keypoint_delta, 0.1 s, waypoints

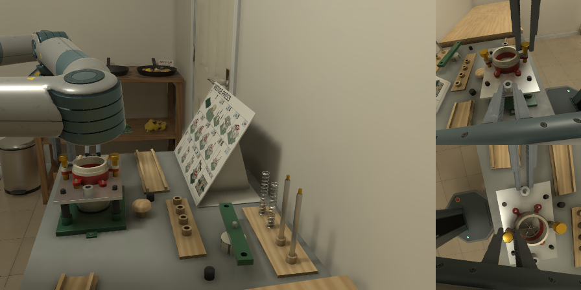R -363 365 871, -1 100 4, 100 1 -8, 25. L -334 403 993, 22 58 -78, -96 1 -27, 18. Base. Camera 1326, 1 35 94, 100 -4 0

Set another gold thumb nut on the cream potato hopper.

R500500502506499501490500502 L500502500504500500495500498 B499501500
